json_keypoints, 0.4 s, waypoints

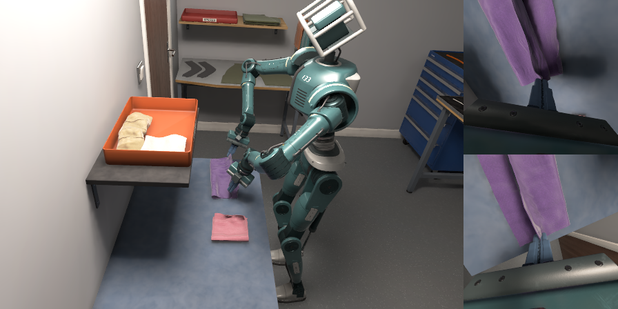R 392 -130 54, 38 12 -92, 93 -5 37, 2. L 389 142 55, 38 -9 -92, -76 53 -37, 2. Base. Camera 463 1308 1028, -5 -83 -56, -100 2 6
{"right": {"points": [346.2, -143.9, 164.5, 381.4, -129.4, 50.1, 401.8, -130.5, 58.4]}, "left": {"points": [343.7, 153.7, 165.4, 380.9, 148.2, 51.0, 397.4, 136.7, 58.9]}, "base": [0.0, 0.0, 0.000]}

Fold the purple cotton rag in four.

{"right": {"points": [331.9, -146.7, 142.5, 368.2, -132.1, 28.6, 386.8, -133.1, 36.2]}, "left": {"points": [329.8, 151.3, 143.5, 367.5, 145.4, 29.3, 382.5, 134.5, 36.5]}, "base": [0.0, 0.1, 0.000]}
